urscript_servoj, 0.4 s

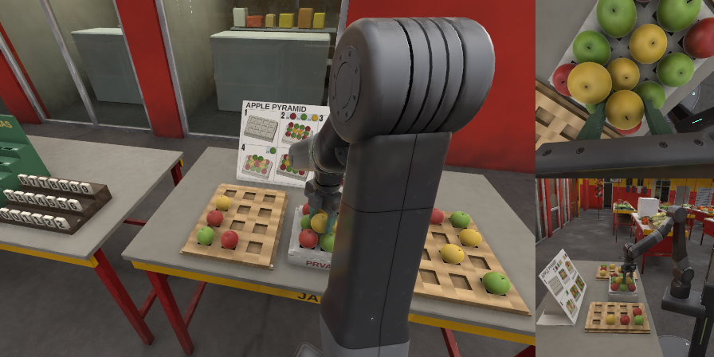R joints -40 24 99 0 57 63, 411 212 100, 0 -1 -100, -38 -92 1, 55. Torso joints 439. Base. Camera -97 51 626, 67 45 -59, 56 -83 0
servoj([-0.7060, 0.4213, 1.7275, -0.0086, 0.9968, 1.1042])
rq_move(128)
set_torso([0.439])
set_base([0.000, 0.000, 0.0000])

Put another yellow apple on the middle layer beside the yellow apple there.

servoj([-0.7035, 0.4238, 1.7283, -0.0063, 0.9939, 1.1005])
rq_move(92)
set_base([0.000, 0.000, 0.0001])
